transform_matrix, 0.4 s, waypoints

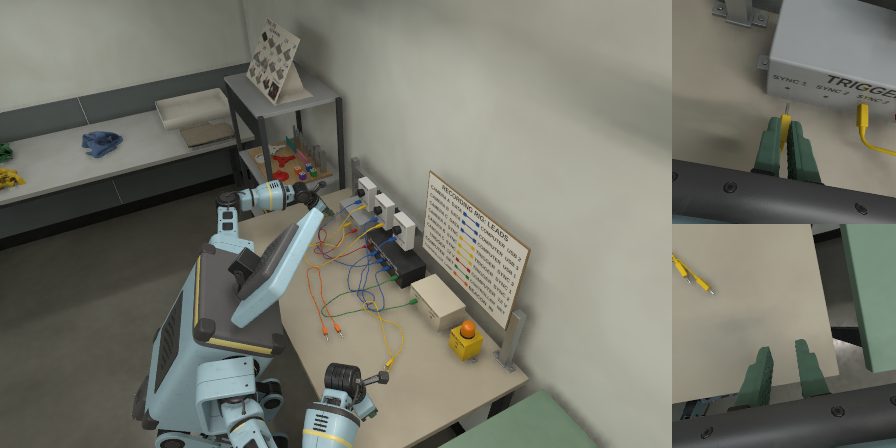R 417 -307 145, 33 9 -94, 26 -97 0, 25. L 505 689 57, 62 16 -77, 25 -97 0, 9. Base. Camera 249 -933 1310, 13 77 -63, 98 -20 -4
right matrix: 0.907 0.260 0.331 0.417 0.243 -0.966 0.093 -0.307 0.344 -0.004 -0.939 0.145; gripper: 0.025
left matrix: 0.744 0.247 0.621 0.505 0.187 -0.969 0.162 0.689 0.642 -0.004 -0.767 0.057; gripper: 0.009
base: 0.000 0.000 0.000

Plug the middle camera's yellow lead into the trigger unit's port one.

right matrix: 0.907 0.260 0.331 0.417 0.243 -0.966 0.093 -0.308 0.344 -0.004 -0.939 0.145
left matrix: 0.744 0.247 0.621 0.505 0.187 -0.969 0.161 0.688 0.642 -0.004 -0.767 0.055; gripper: 0.000
